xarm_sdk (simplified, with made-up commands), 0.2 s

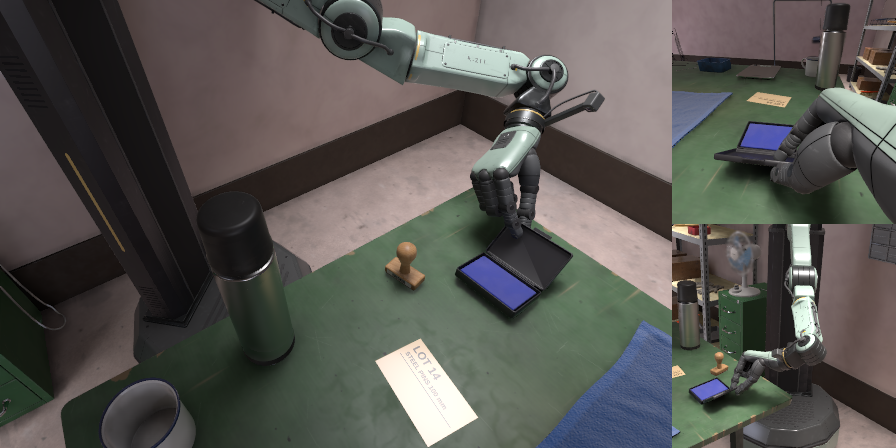R 718 -142 55, 27 -55 -79, -76 -62 18, 0, tips 16 41 150, 22 63 150, 8 55 76, -13 52 67. Camera 554 -683 550, -19 70 -69, 98 21 -6
arm.set_servo_cartesian([717.8, -142.3, 55.2, 167.4, -35.8, -43.3])
arm.set_gripper_position(0)
arm.move_thumb(16.4, 40.6, 149.6)
arm.move_index(22.3, 63.2, 150.1)
arm.move_middle(8.0, 54.6, 76.0)
arm.move_ring(-13.5, 52.0, 67.3)

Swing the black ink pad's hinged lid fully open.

arm.set_servo_cartesian([718.5, -142.9, 52.1, 168.0, -35.4, -43.6])
arm.move_thumb(19.4, 43.7, 148.6)
arm.move_index(22.2, 64.4, 150.2)
arm.move_middle(8.1, 53.7, 76.5)
arm.move_ring(-13.5, 52.1, 67.4)
